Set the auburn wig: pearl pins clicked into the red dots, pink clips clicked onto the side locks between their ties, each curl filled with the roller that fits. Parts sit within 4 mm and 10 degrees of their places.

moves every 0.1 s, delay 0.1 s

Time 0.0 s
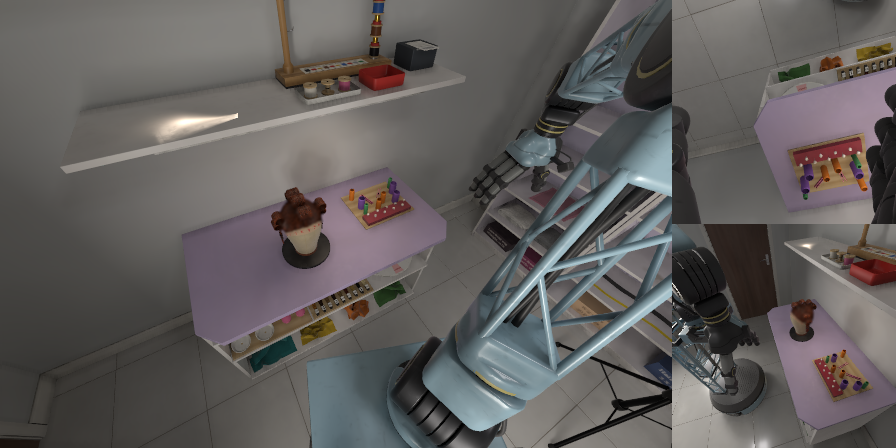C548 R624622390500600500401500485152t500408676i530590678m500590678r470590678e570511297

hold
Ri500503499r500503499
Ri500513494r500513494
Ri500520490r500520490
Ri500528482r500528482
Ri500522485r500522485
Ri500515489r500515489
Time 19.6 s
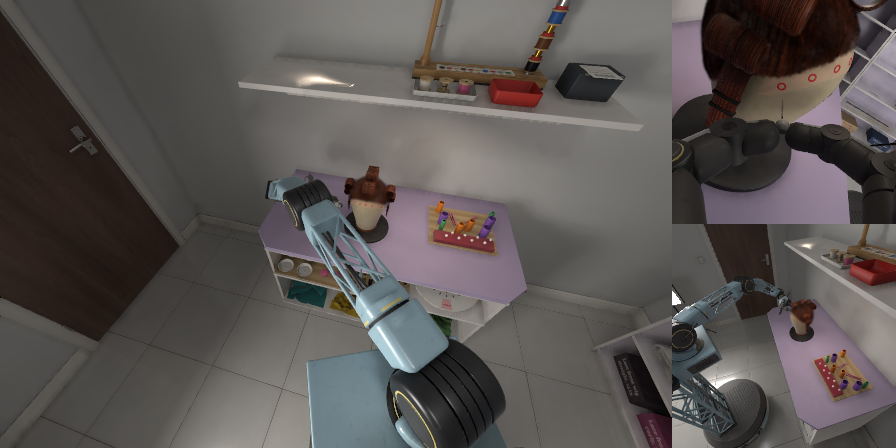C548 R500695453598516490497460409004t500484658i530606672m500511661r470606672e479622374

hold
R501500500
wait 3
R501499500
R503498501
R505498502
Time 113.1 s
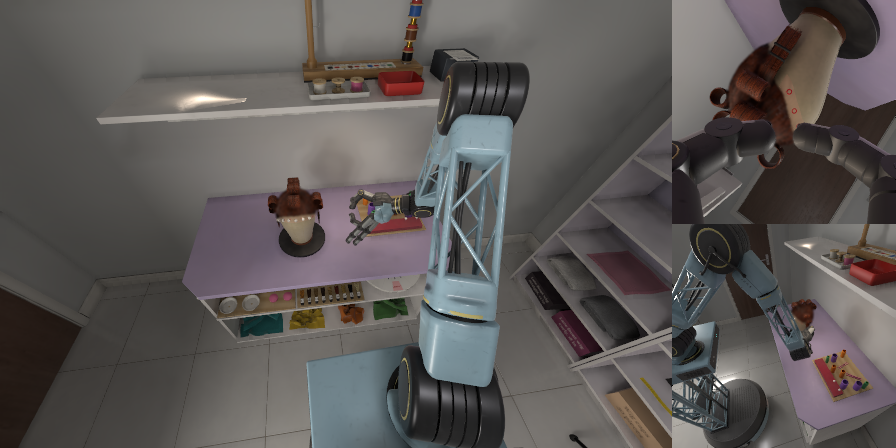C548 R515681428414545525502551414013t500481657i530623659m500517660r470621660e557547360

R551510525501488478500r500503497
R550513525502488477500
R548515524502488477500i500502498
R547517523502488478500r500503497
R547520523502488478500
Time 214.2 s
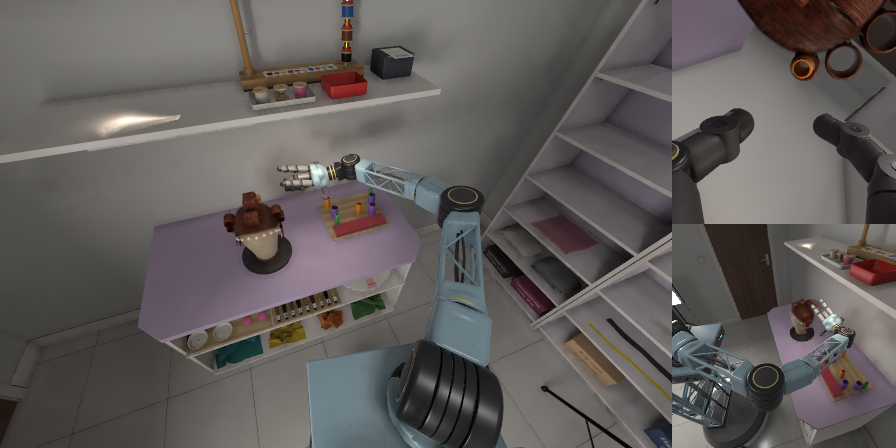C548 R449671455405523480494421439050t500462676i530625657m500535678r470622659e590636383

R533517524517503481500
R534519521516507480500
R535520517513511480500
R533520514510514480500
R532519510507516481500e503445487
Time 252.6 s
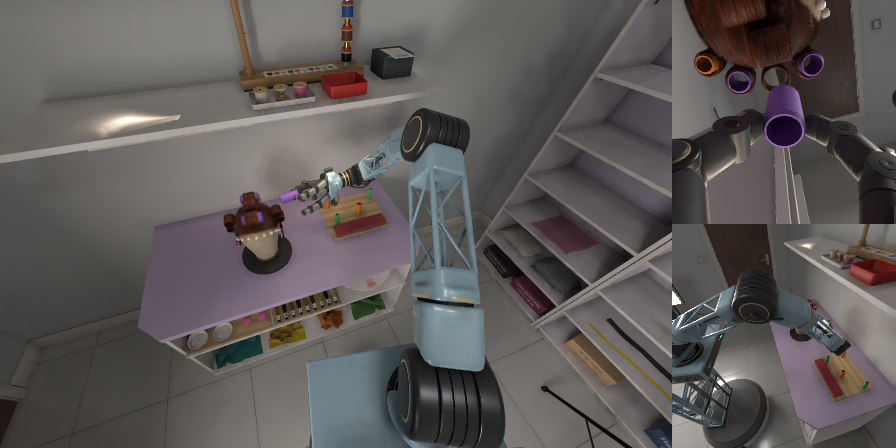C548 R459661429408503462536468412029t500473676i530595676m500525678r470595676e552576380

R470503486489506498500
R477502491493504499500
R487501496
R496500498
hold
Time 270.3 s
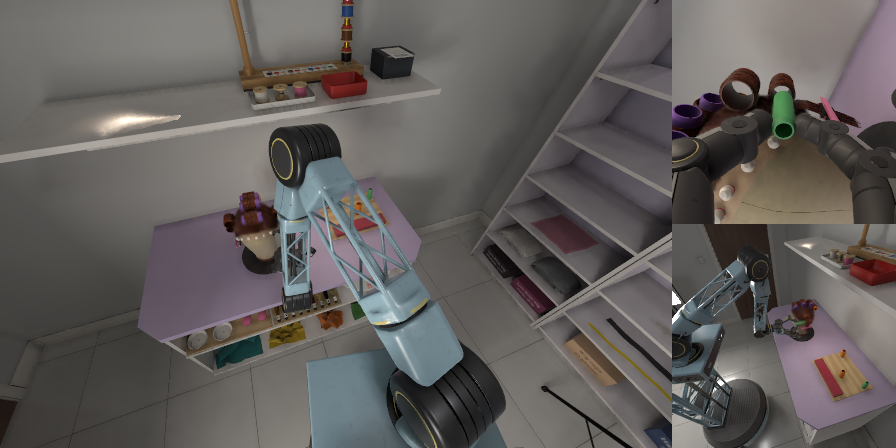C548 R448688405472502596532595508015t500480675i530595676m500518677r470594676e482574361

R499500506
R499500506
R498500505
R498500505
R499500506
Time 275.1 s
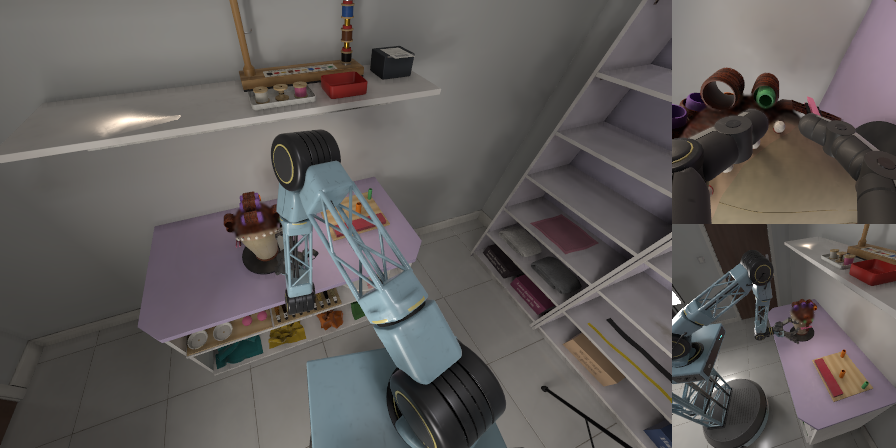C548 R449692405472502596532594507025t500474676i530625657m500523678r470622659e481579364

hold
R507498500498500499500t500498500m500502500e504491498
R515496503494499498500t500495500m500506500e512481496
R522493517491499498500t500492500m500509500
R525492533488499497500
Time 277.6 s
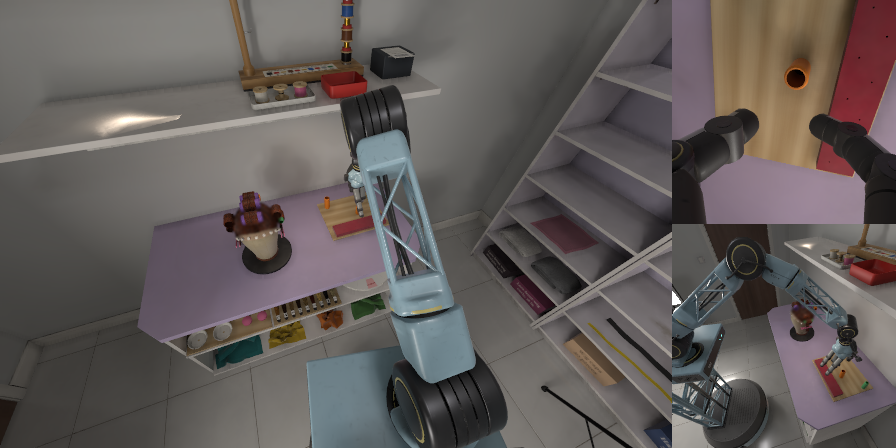C548 R522700474498599514539513409042t500466676i530624657m500532678r470622659e516564370

R507516504492502499500
R502507501
hold
R500500499500500500500
hold
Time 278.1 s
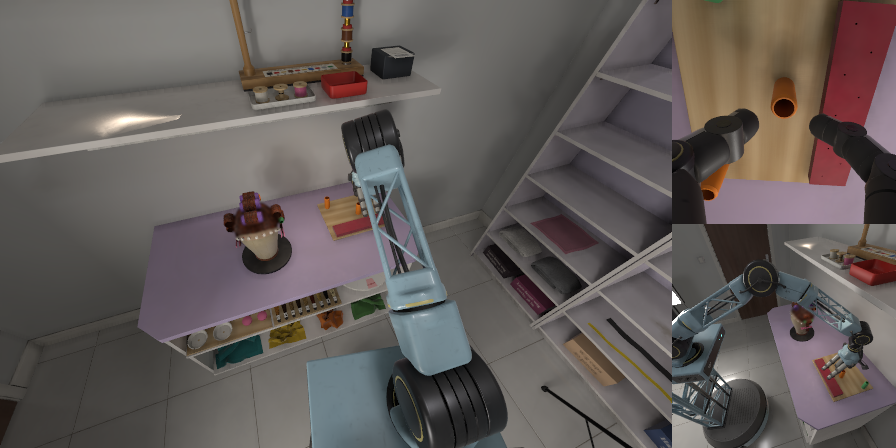C548 R526706476500600500536500407042t500466676i530624657m500532678r470622659e517577378

hold
R500505500
R500514500
R500519500
R500518500
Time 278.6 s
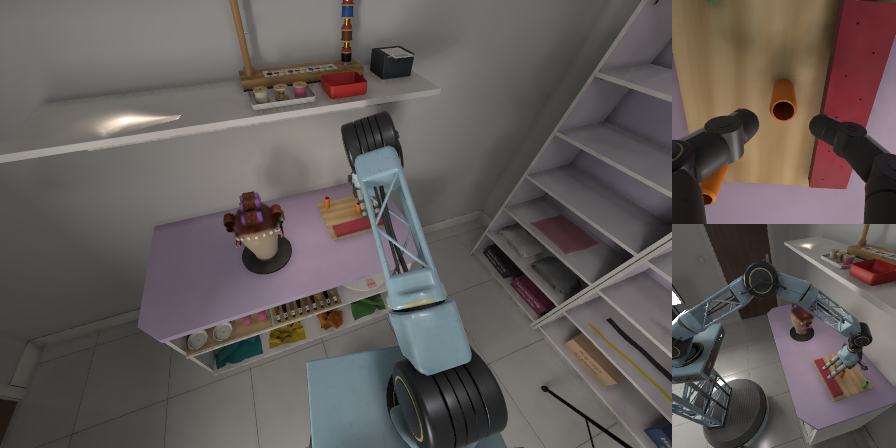C548 R526709476500600500536500407042t500466676i530624657m500532678r470622659e517579378

R500515499
R500513499
R500508500
hold
hold
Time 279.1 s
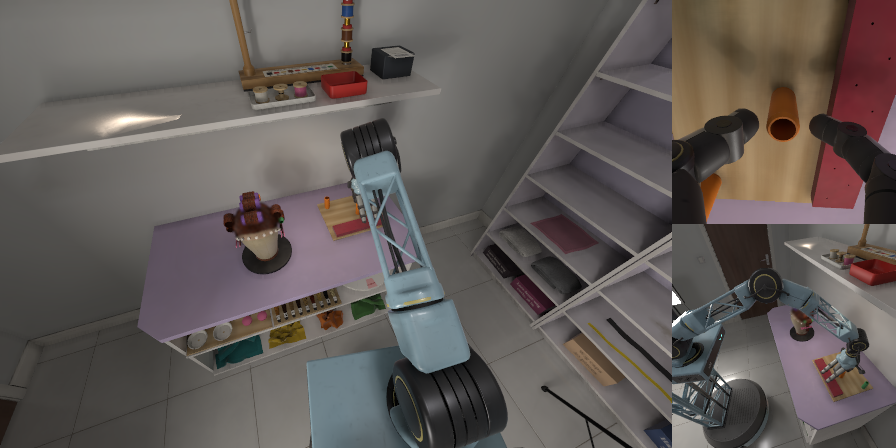C548 R526717475500600500536500407042t500466676i530624657m500532678r470622659e517583380

hold
hold
hold
R501499499
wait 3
Rt500502500m500499500r500503497
Rt500505500m500496500
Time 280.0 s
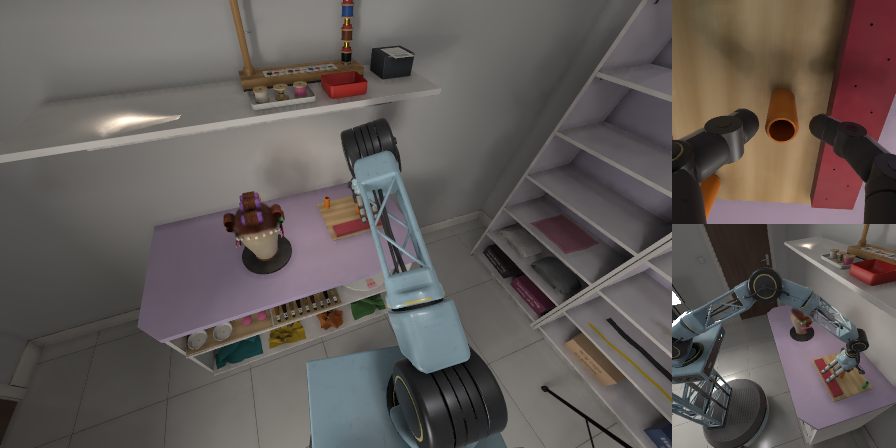C548 R527717475500600500536500407042t500466676i530624657m500532678r470622659e517583380

R500500500
Rt500505500m500496500r500503497
Rt500505500m500496500
Rt500504500m500496500
Rt500504500m500496500
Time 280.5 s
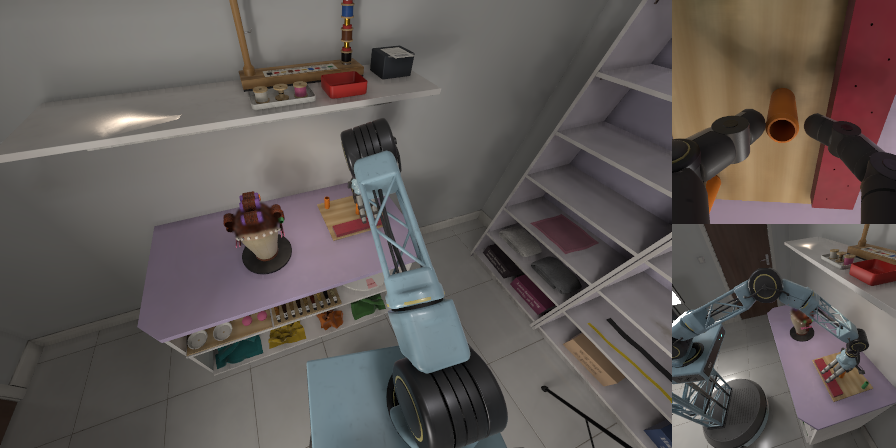C548 R527717475500600500536500407031t500473676i530624657m500527678r470621660e517583380

Rt500504500m500496500
Rt500504500m500496500
Rt500501500m500499500
Rt500504499i500498502m500492498r500502498
Rt500509497i500494505m500485495r500498502
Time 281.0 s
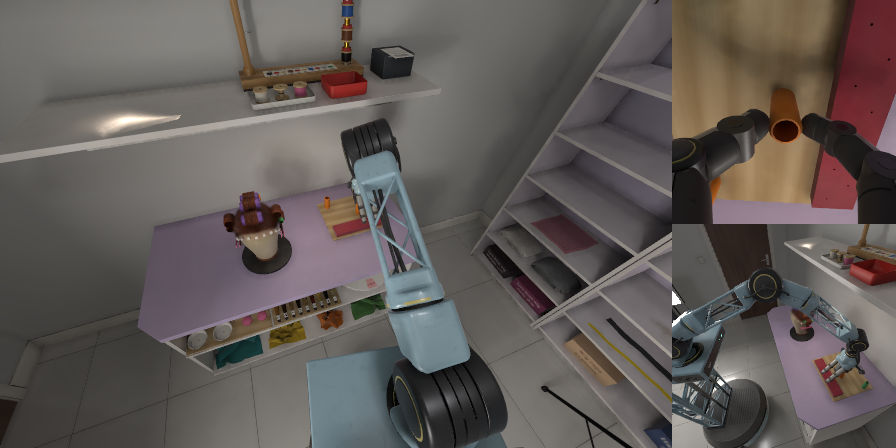C548 R527717475500600500536500407025t500476676i530624657m500524678r470621660e517583380

R500498500t500511496i500493506m500481493r500494505
R500491500t500511496i500492506m500483494r500492506
R500483499501500500500t500513495i500492506m500482493r500492506
R498478498504499499500i500492506r500493505
R495477496508497499500i500492505r500494504
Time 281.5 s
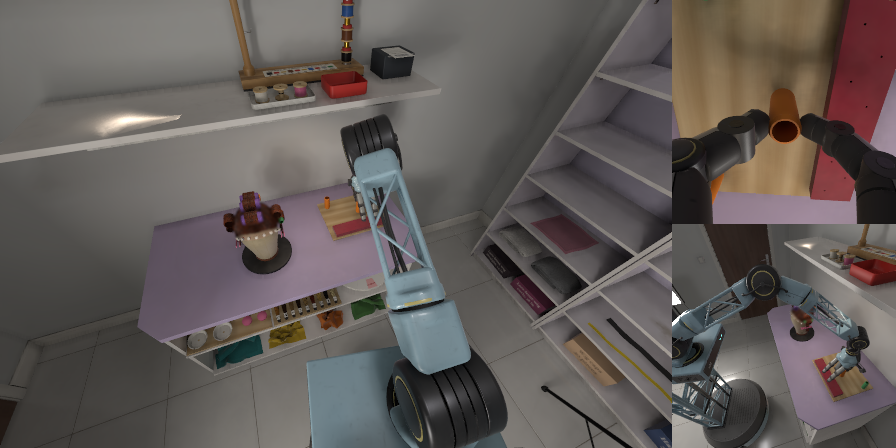C548 R527712475500600501536501407022t500477675i530614665m500522677r470612667e516580379

R488475490512496499500t500512496i500492505r500495503
R481474483516495500500i500492505r500496502
R474474477518494500500i500492505r500496502
R470477473520494499500i500492504r500495503e486452460
R468480471520494499500i500495502r500494503e489458462
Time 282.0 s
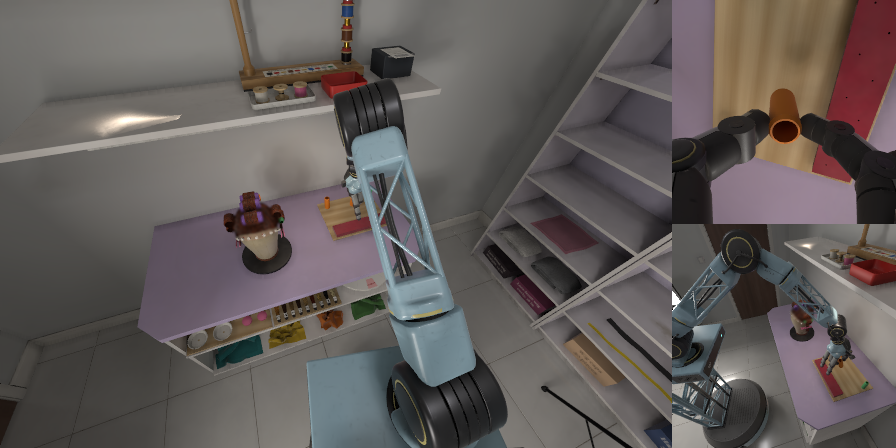C548 R517699468499596529544526414022t500477675i530603673m500522677r470605672e512557365

R467482469520494499500
R469484470519494499500i500496502
R470485470519494499500r500497501
R468485469519494500500r500496501e516482486
R466485467520493500500e508488488
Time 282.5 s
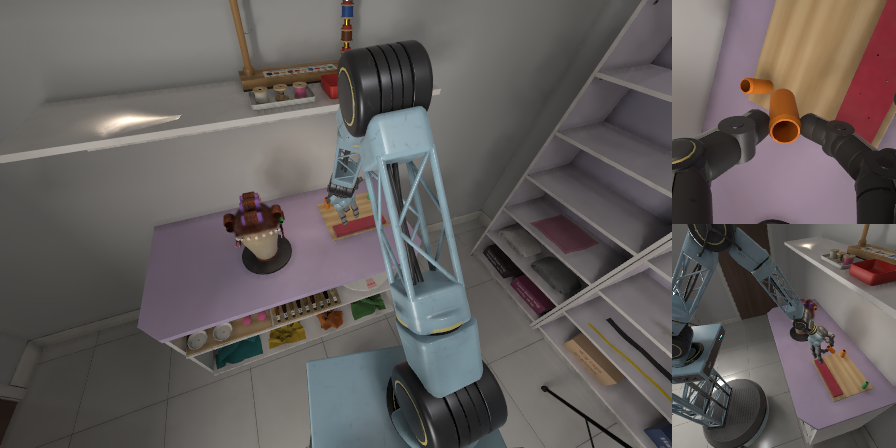C548 R499690452496579562554553435022t500477675i530596676m500522677r470598675e514539349

R465485465520493500500e497493491
R465487462520494501500e488498494
R465489460520494501500e480504497
R466491458520494501500e473510500
R467492456520494501500e466516503
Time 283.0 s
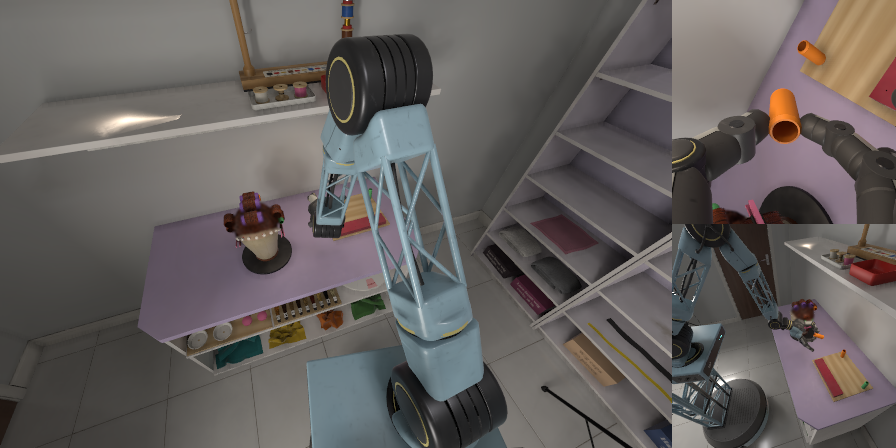C548 R481681432487551585560572466022t500477675i530595677m500522677r470595676e511535344

R467495454520494501500e460523507
R467497452520494501500e454529508
R467498452519495501500e449536506
R467499453519495501500e446540504
R467500459517496501500
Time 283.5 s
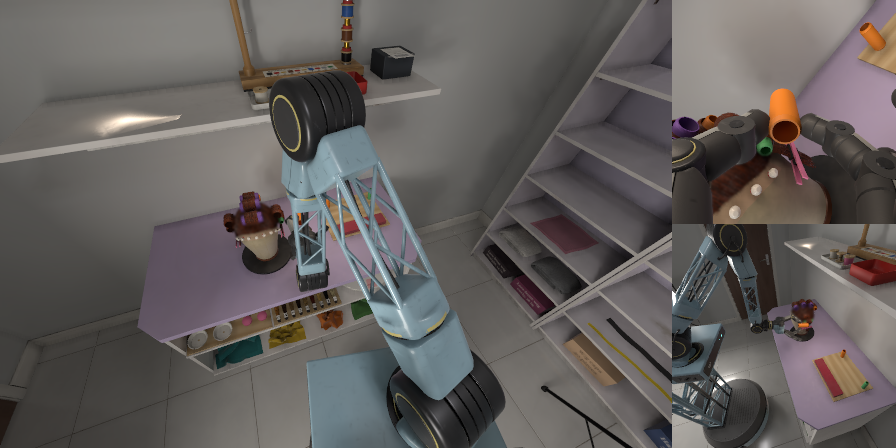C548 R463677406476519595562579499022t500477675i530595677m500522677r470595676e490547345

R469500468515496501500
R473501483511497501500e463528493
R478502501506499501500e475515491
R485501508
R495500506501500500500
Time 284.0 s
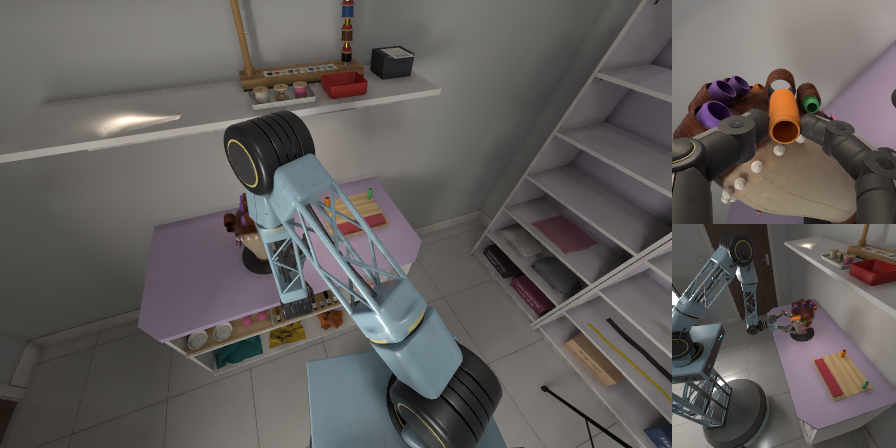C548 R449677396471501596561578518022t500477675i530595677m500522677r470595676e470561343

hold
hold
hold
R499500501
R498499503499501500500
R498498505498501500500
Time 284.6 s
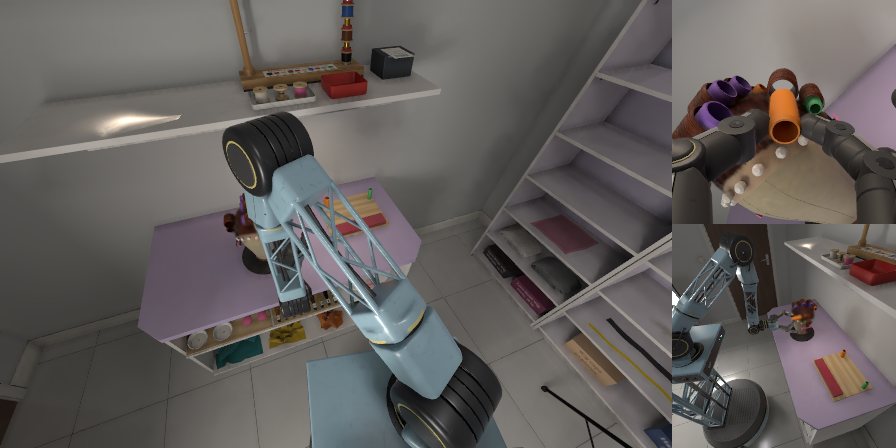C548 R448677397471500596561577518022t500477675i530595677m500522677r470595676e469562342

R498498505498501499500
R498499505
R498500505499500500500
R499500506
R499500506
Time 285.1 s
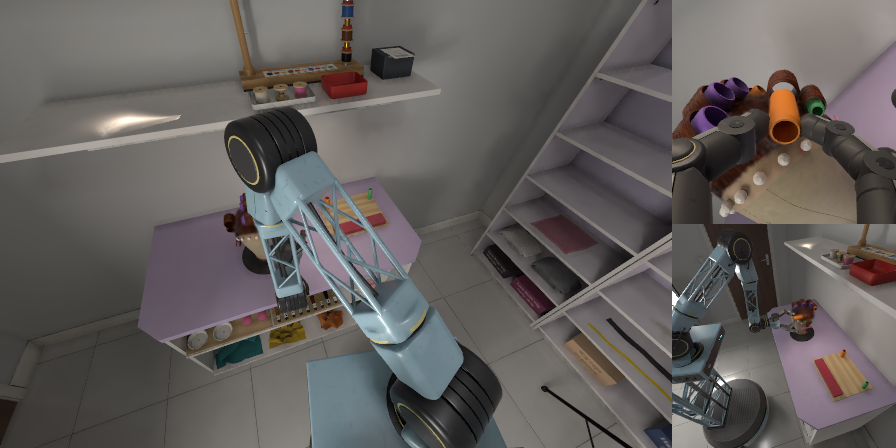C548 R446676400473503596562577515022t500477675i530595677m500522677r470595676e471559342

R498500505
R498500505
R499500506
R499500506
R499500505
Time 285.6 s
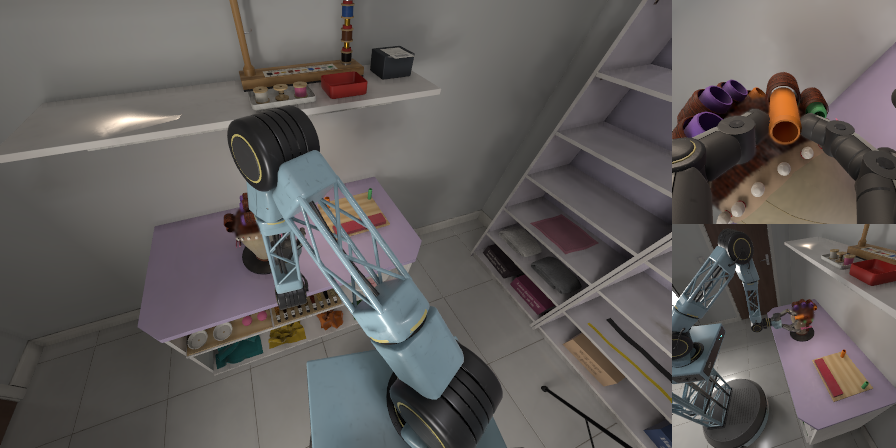C548 R445676403473503596561577515022t500477675i530595677m500522677r470595676e472559343

R498500505
R498499505
R499500506
R499500506
R498500506
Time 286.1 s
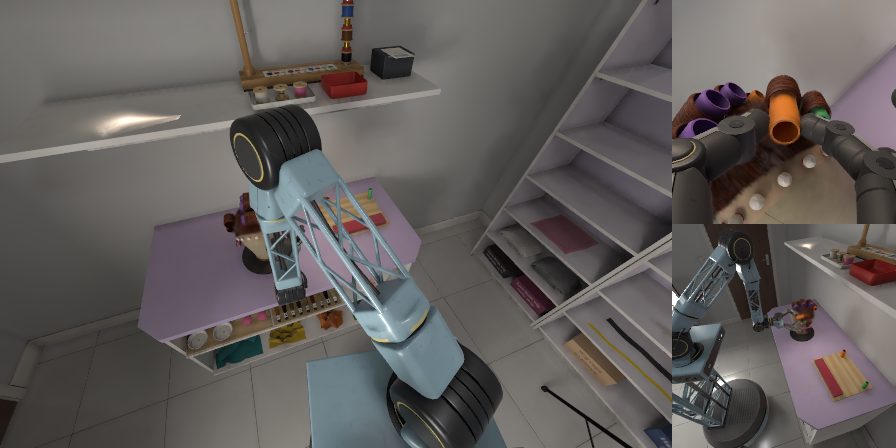C548 R445676406473503596561577515022t500477675i530595677m500522677r470595676e473559344

R498500505
R498500505
R499500505e498500498
R499500505
R498500505
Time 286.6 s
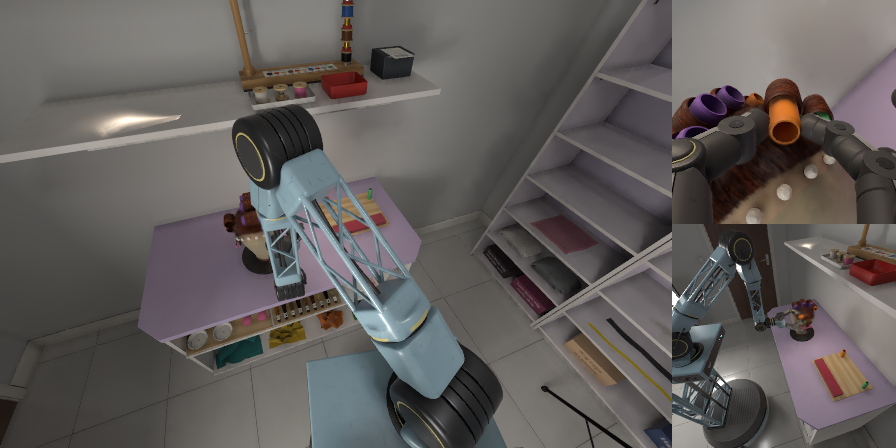C548 R444676409473503596561577515022t500477675i530595677m500522677r470595676e473559344

hold
hold
hold
Rt500509498m500487496r500499501
Rt500502499m500496499r500500501
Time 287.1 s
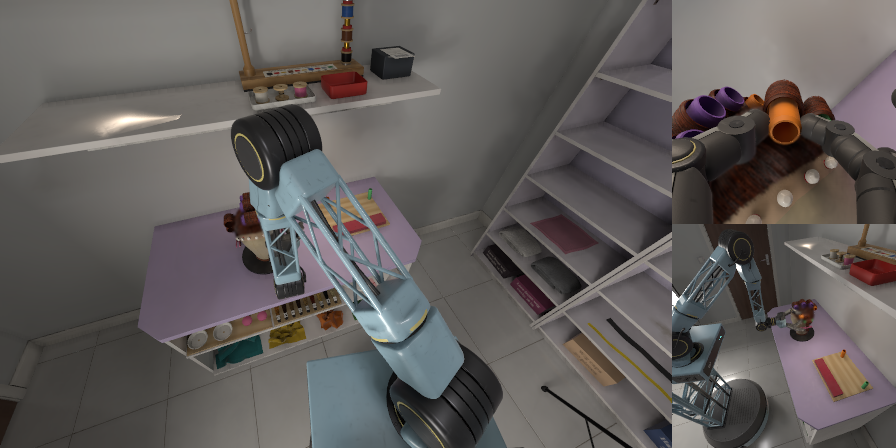C548 R443676410473503596561577515022t500477675i530595677m500522677r470595676e473559344

Rt500499500m500501500r500500499
Rr500500499
Rt500499500m500501500
Rr500501500
Rt500497500i500502499m500502500r500502499
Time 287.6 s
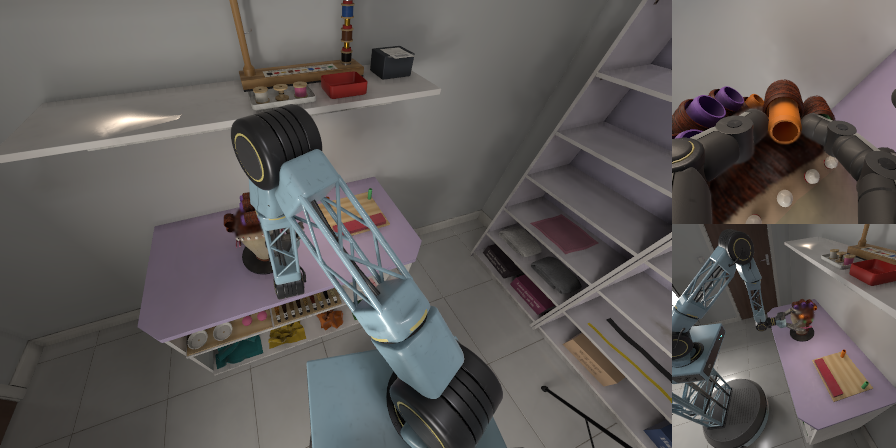C548 R443676410473503596561577515026t500475676i530595677m500524678r470595675e473559344

Rt500497500m500503500
Rm500502500
Rt500498500i500513493r500511495
R501499499i500517490r500520489
R502499493t500499500i500516490
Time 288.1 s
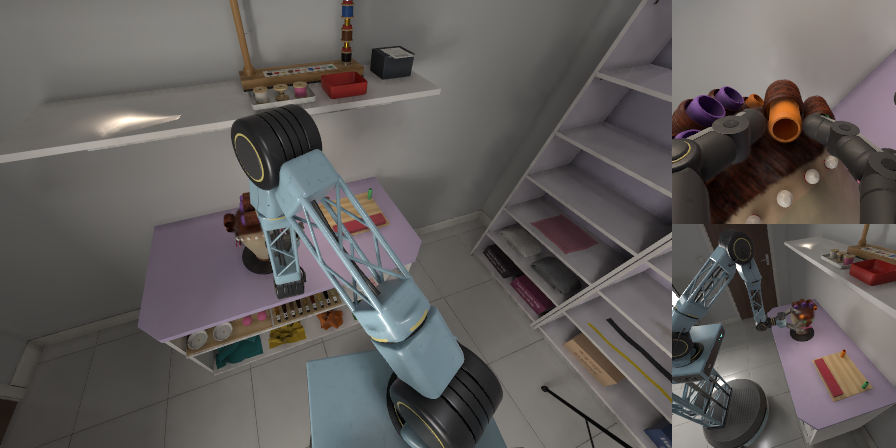C548 R443676410473503596561577515031t500472676i530598675m500526678r470598674e473559344

R504500488t500499500i500516489r500514490
R506502485i500513490r500511492
R507503486i500510492r500508493
R507505491m500501500
R507507496r500501499
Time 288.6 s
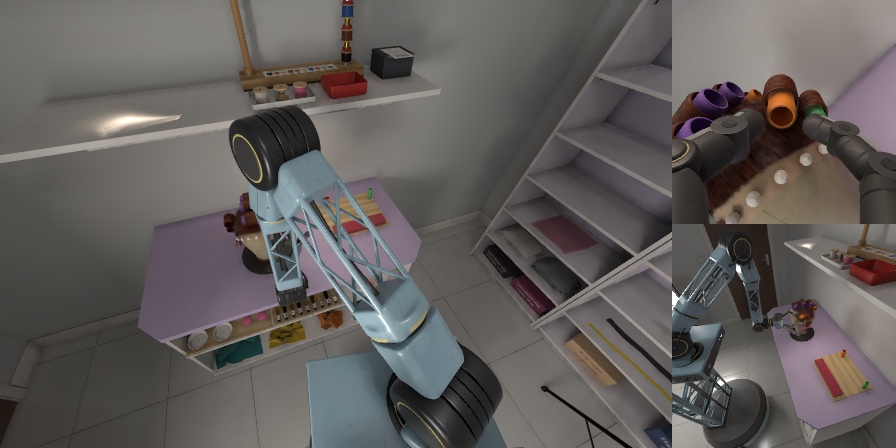C548 R446677404473503596561577515032t500471676i530622659m500526678r470623658e472559343

R506507500r500503497
R504506504i500501499r500503497
R500503508r500505496
R498501510
R498500509r500505496
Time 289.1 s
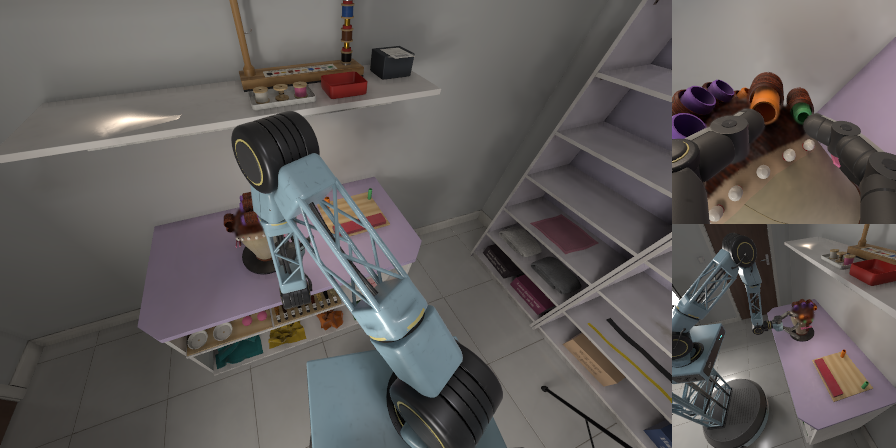C548 R448680405473503596561578515033t500471676i530624657m500527678r470620661e472563346

R498499508r500504496
R498499506r500502498
R499500504
R500500502
R500500500
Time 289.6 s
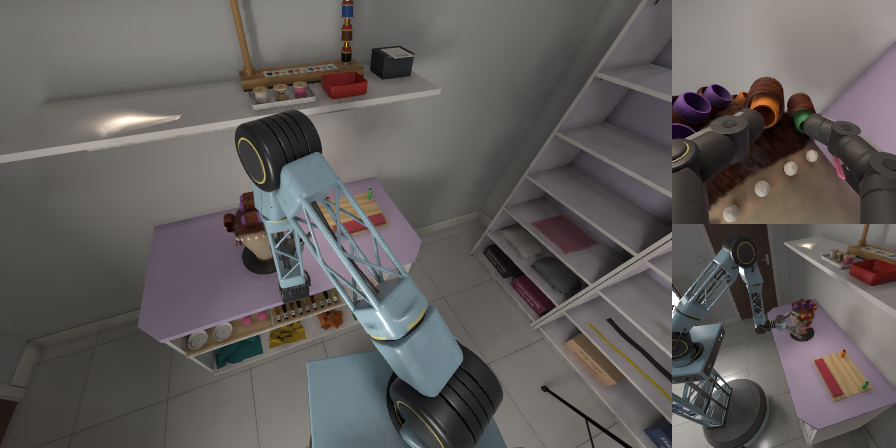C548 R447680409473503596561577515033t500471676i530625657m500527678r470625657e473563347

R502500495
R503500490e495500496
R504500488
R503499489
R503500494
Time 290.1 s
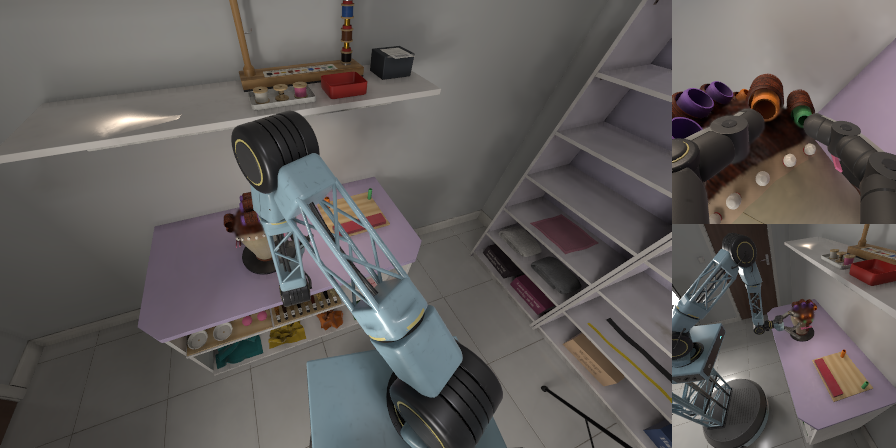C548 R448680406472503596561577515033t500471676i530625657m500527678r470625657e472563346

hold
hold
hold
hold
hold
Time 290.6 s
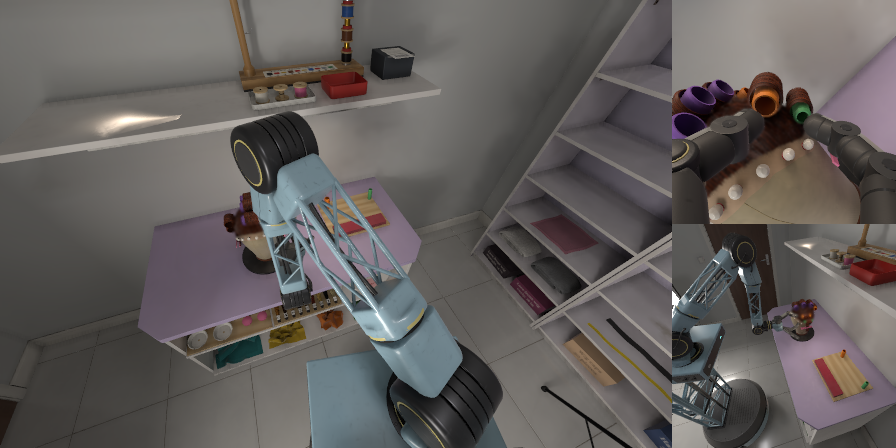C548 R448680404473503596561577515033t500471676i530625657m500527678r470625657e471563345

R507498491498501500500t500497500m500502500
R516497486495502500500t500495500m500504500
R525494502491503500500m500504500
R531493525487504500500
R535495540484502499500e551459497
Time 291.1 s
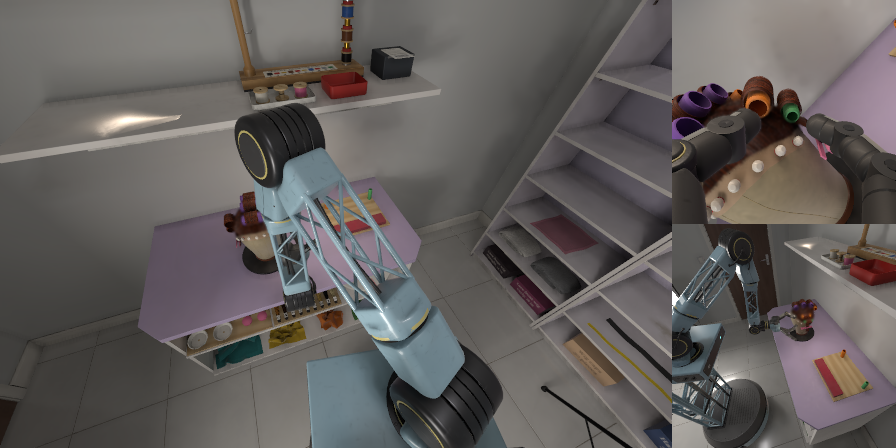C548 R455679402475510596562578508039t500467676i530625657m500530678r470625657e477557345

R536498546482500499500e555461496
R533503550481497498500e556467499
R531508552481493496500e554475503
R526511552481489494500e550483506
R520511550481487493500
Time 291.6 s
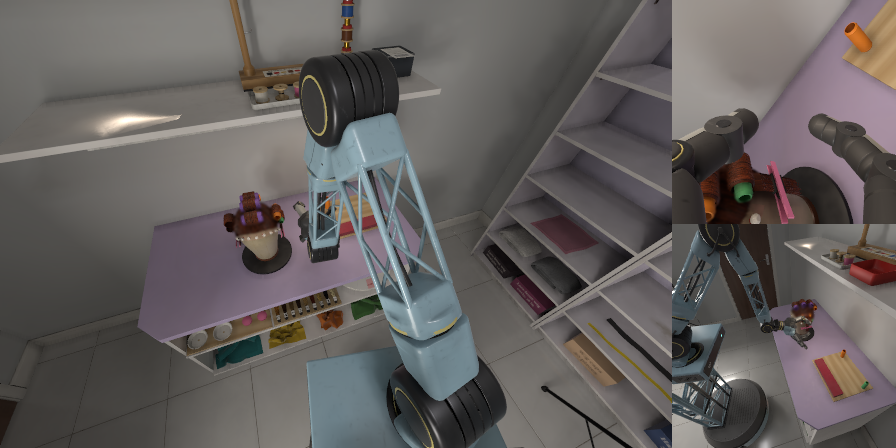C548 R472680427474540588564575485042t500466676i530625657m500531678r470625657e504540345

R515511545483486491500
R512510539486486491500
R509508533488487492500
R506506526490489493500
R504505521492490493500e530510514
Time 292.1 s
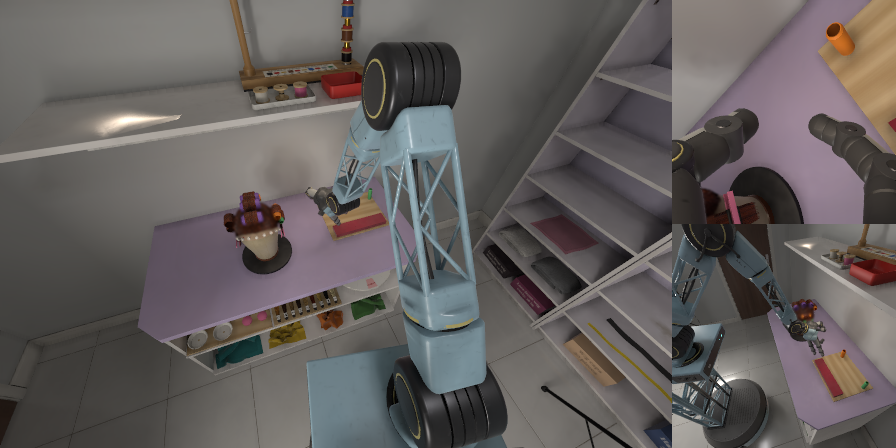C548 R480687449464567565578559482042t500466676i530625657m500531678r470625657e526539352

R503505520493490493500e534513516
R503506519493491494500
R505506520494491494500
R504505519494491493500
R503504519494491493500
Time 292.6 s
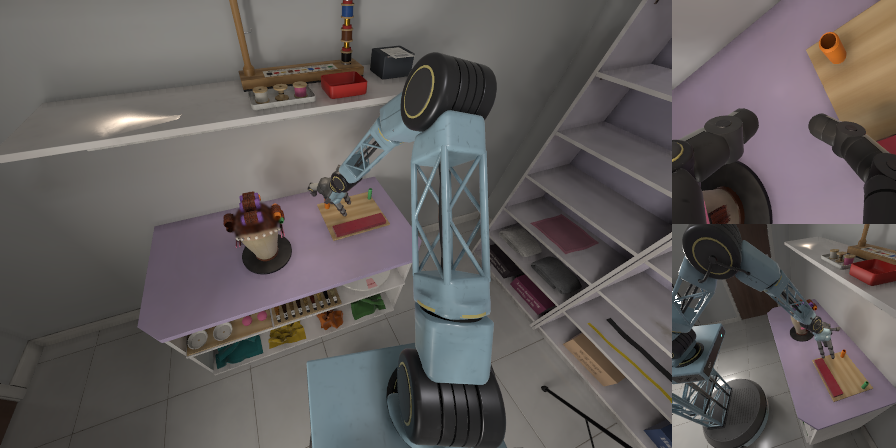C548 R482691459464579549588546489042t500466676i530625657m500531678r470625657e546547361

R504506522492489492500e537537523
R505509527490486489500e520542526
R503512529489484487500e504544527
R502513528489484486500e490546528
R502513526490484486500
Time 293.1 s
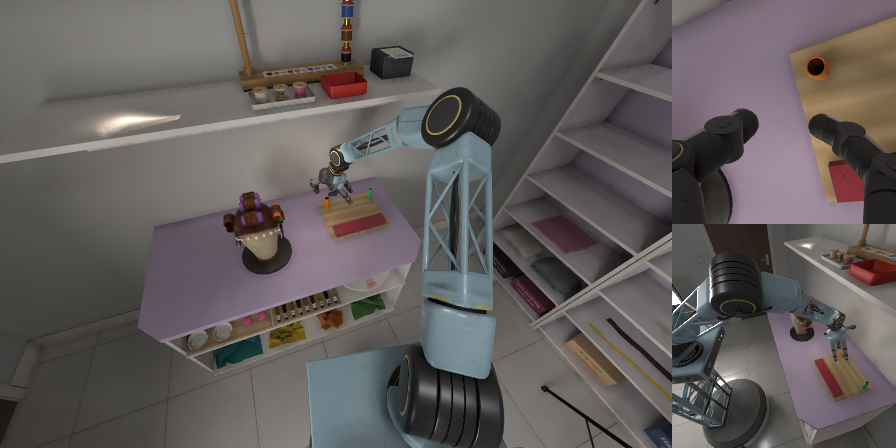C548 R485695472472592528596528505042t500466676i530625657m500531678r470625657e561568374

R502514525491485485500
R501515521491486486500
R500515517492488487500
R501515512494491489500
R500514507496493491500
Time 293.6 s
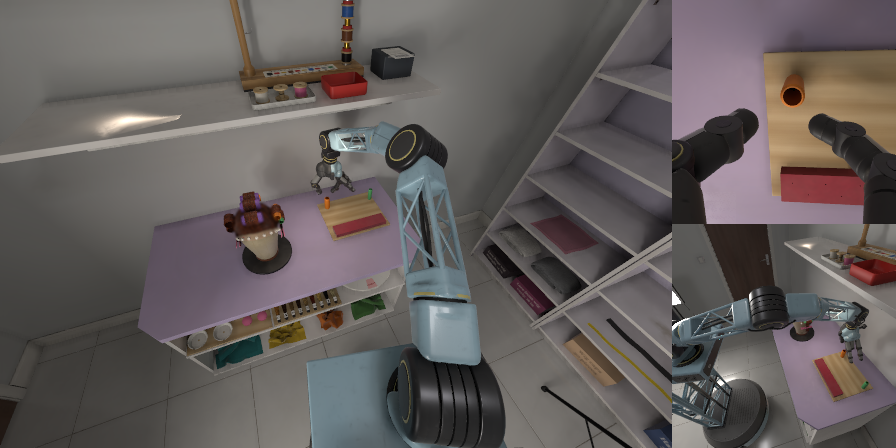C548 R487703484491600504596507529042t500466676i530625657m500531678r470625657e545592386

R500510504498495494500
hold
hold
hold
hold
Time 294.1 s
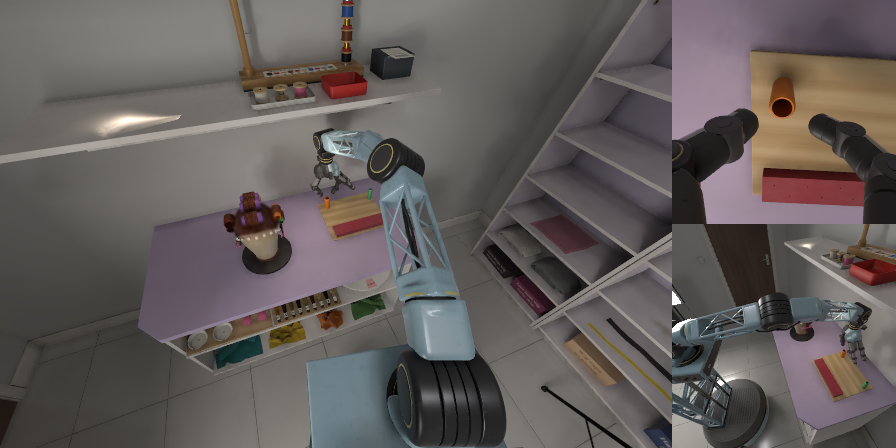C548 R487707486500600500593500536042t500466676i530625657m500531678r470625657e537601389

hold
R499500500
hold
hold
hold
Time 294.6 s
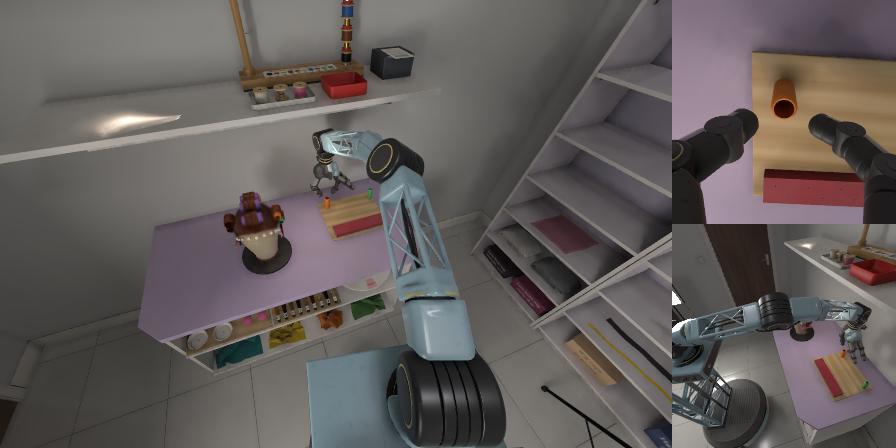C548 R487707486500600500593500536042t500466676i530625657m500531678r470625657e536601389

R501509500
R501518500
R501521500
R501516500e502511502
R501513499
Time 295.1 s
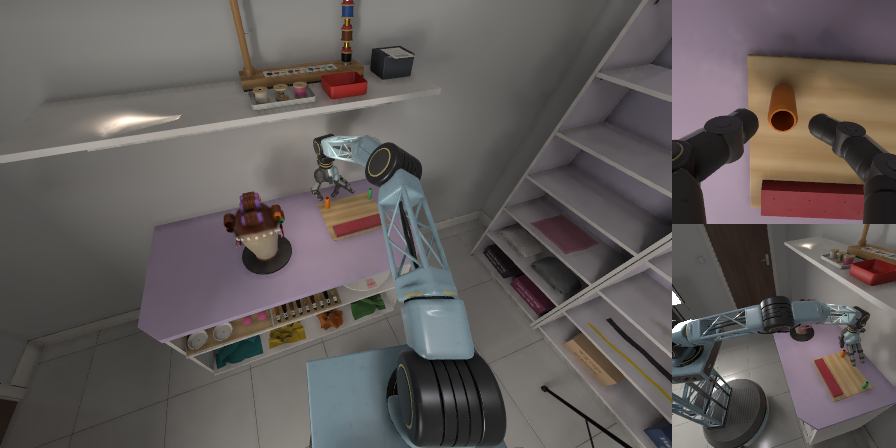C548 R487714486500600500593500536042t500466676i530625657m500531678r470625657e536604389

R501511499
R500505500
hold
R500500500
hold
Rt500502500m500498500
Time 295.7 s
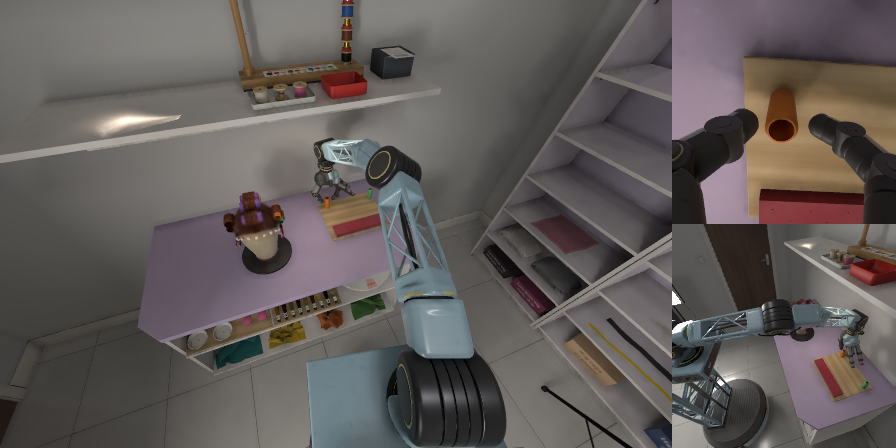C548 R487717486500600500593500536042t500466676i530625657m500531678r470625657e536607390

Rt500505500m500495500
hold
Rt500505500m500495500
Rt500505500m500495500
Rt500505500m500495500
Rt500505500m500495500
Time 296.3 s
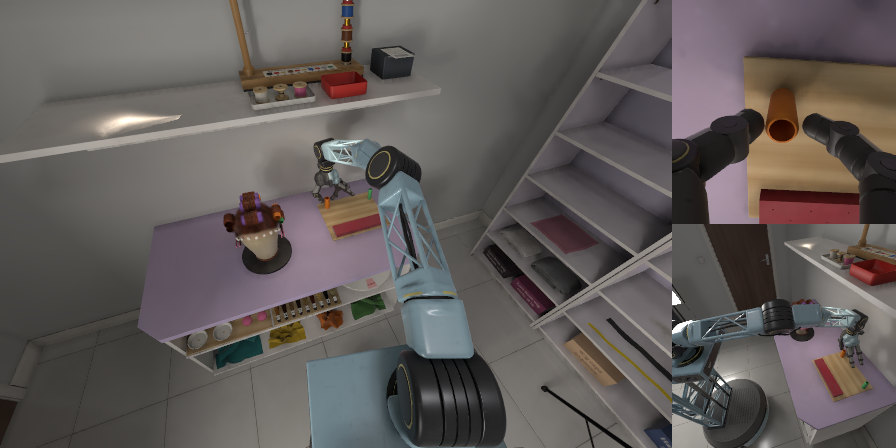C548 R487717486500600500593500536031t500472676i530625657m500525678r470625657e536607390

Rt500505500m500495500
Rt500502499m500497499
Rt500506498i500495504m500490496r500495504
Rt500510496i500493506m500483493r500493506
Rt500512496i500493506m500481493r500493506
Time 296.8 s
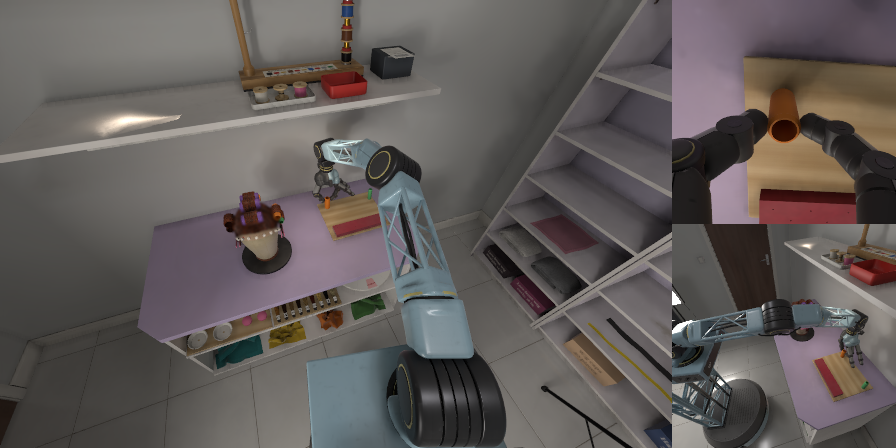C548 R487717486500600500593500536024t500475676i530624657m500522678r470624657e536607390

R500498500t500512496i500492506r500492506
R500491500i500492506r500492506
R500483499500501500500t500512496i500492506r500492506
R499479493499505504500i500492505r500492505
R497482486498510508500i500492505r500492505
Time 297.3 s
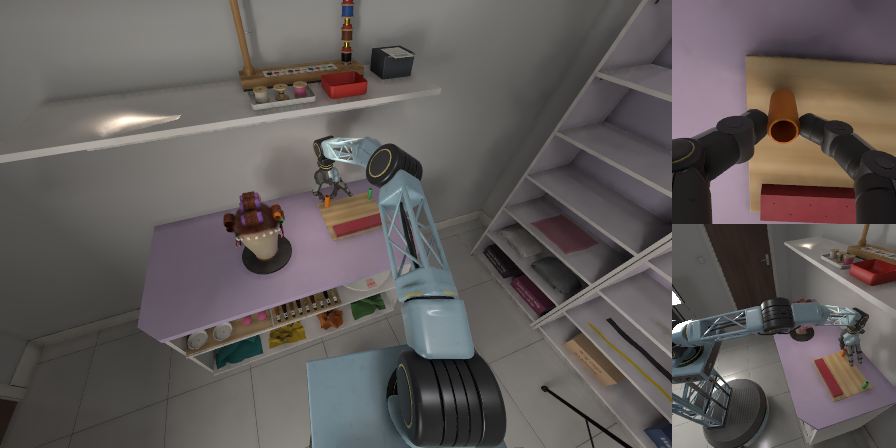C548 R487714486500600500594500535022t500476675i530612667m500521677r470612667e537604389

R495486476497514512500i500492505r500492505
R492491467497518515500i500492505r500492505e542470491
R491494461497520516500i500492504r500492504e546470488
R490496458497521516500e543471486
R488498457497521515500e538473485
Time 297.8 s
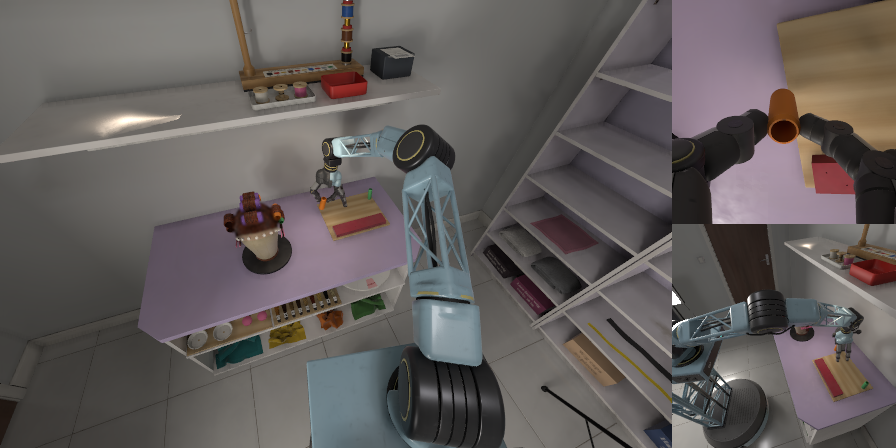C548 R483707472478598500597522507022t500476675i530601674m500521677r470601674e554589385

R488499456497521515500i500496501r500497501
R488500455498522515500
R488501454498523514500
R486501452499522513500
R484502451499522513500
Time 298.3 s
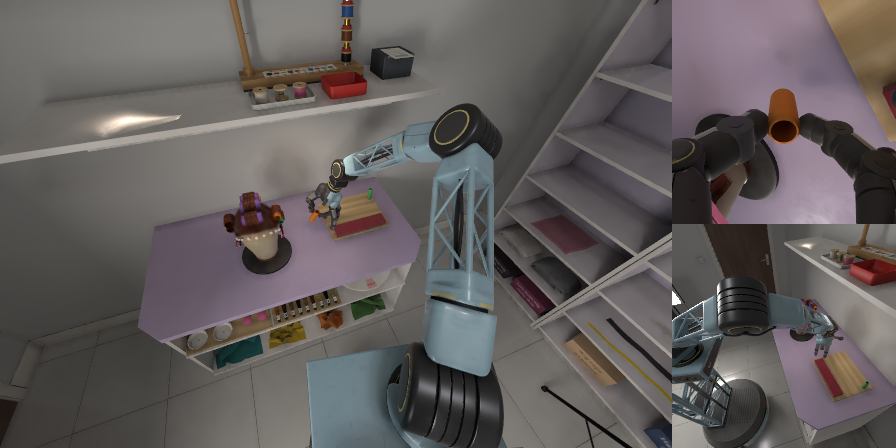C548 R476707449455589511583546468022t500476675i530594676m500521677r470595676e569573376

R484501450500522512500
R483500449501522511500
R482500449502521509500e479480491
R482500449503521508500e477487495
R484500451504520507500e473493499
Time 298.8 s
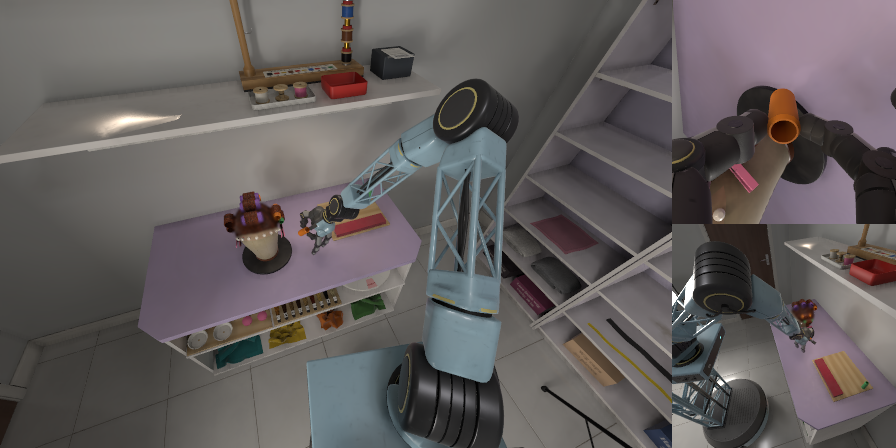C548 R466707422446578533552561440022t500476675i530594676m500521677r470595676e564559369

R482498452505517506500e468497503
R480496453506516506500e463503506
R479495453507515505500e456508508
R478493453508515505500e449514510
R476491455509514504500e444518510
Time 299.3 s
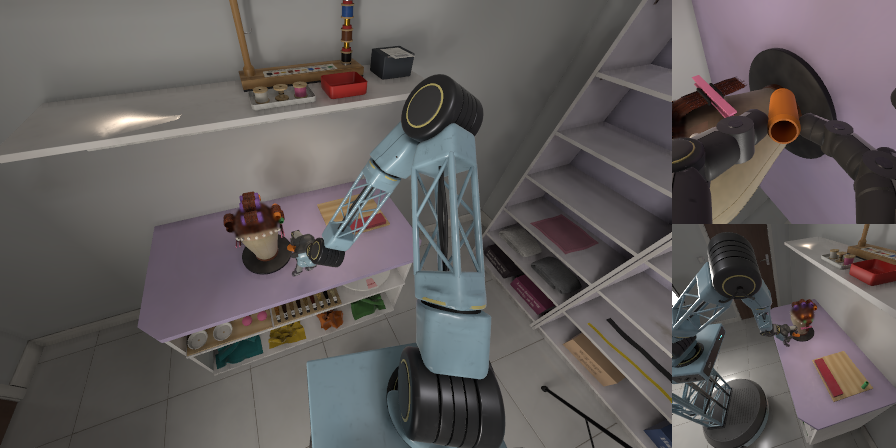C548 R457705396453567557523572434022t500476675i530594676m500521677r470595676e546559370

R475489457509512504500e440521507
R475487459510510504500e436523503
R474484461512509503500
R472482463513509503500
R468478465513508504500
